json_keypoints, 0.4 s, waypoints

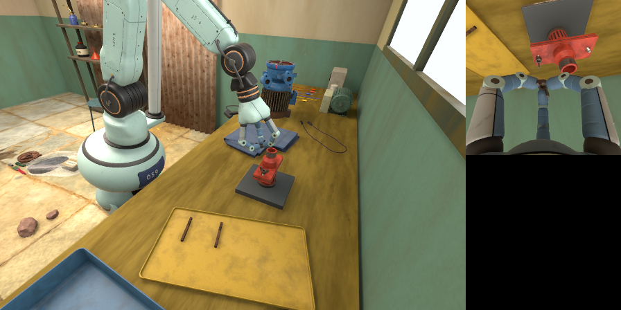R 471 29 194, 36 2 -93, 59 77 25, 12, tips 0 -16 131, 12 7 132, -11 6 131. Base. Camera 609 -510 526, -33 76 -55, 91 42 4
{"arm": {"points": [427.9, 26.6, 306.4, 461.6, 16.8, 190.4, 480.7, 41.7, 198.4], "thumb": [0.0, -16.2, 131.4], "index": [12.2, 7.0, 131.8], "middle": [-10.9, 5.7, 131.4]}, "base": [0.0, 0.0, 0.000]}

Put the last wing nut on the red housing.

{"arm": {"points": [485.0, 121.9, 303.1, 483.4, 122.2, 182.7, 497.4, 136.4, 184.2], "thumb": [0.0, -12.4, 128.7], "index": [6.3, 3.8, 127.8], "middle": [-5.5, 3.4, 128.1]}, "base": [-0.1, 0.0, 0.000]}
